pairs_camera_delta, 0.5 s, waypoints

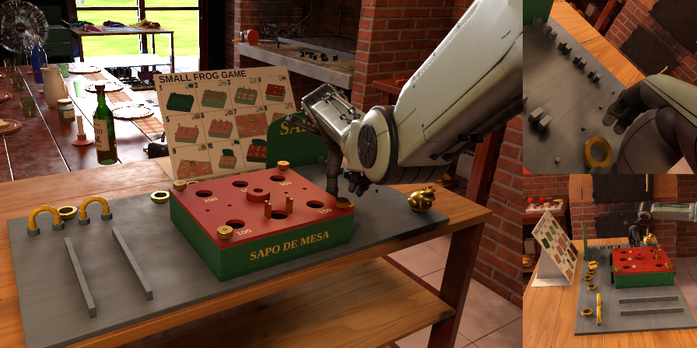R 198 42 1099, -3 92 39, 77 -23 60, 58, tips 19 18 149, 31 95 150, 8 95 150, -13 49 80. Base. Camera 522, 3 -92 -39

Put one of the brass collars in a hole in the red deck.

position x=+0 y=+21 z=+8 rotation rx=-0.1 ry=-0.2 rz=+0.4 grip=-17 thumb thumb_x=+0 thumb_y=+7 thumb_z=+0 index index_x=+0 index_y=-8 index_z=+0 middle middle_x=+0 middle_y=-10 middle_z=+0 ring ring_x=+0 ring_y=+0 ring_z=+0 | base forward=+0 left=+0 turn_left=+0.0
